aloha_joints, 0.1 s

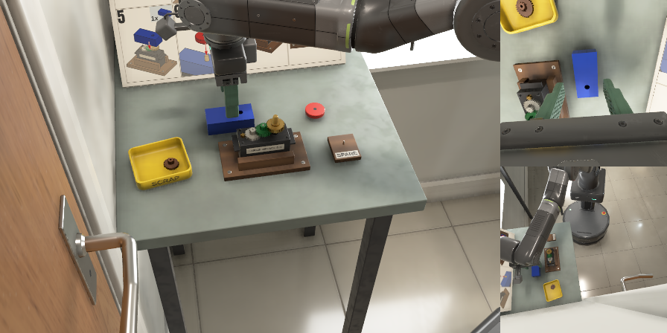R joints 12 67 26 0 87 -28, 768 -210 68, -1 1 -100, 28 -96 -1, 54. Torso joints 371. Camera 633 517 739, 9 -65 -75, -99 -12 -2
[0.201, 1.176, 0.446, 0.003, 1.524, -0.481, 0.49, 0.371]

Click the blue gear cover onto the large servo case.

[0.203, 1.203, 0.454, 0.002, 1.483, -0.483, 0.49, 0.371]
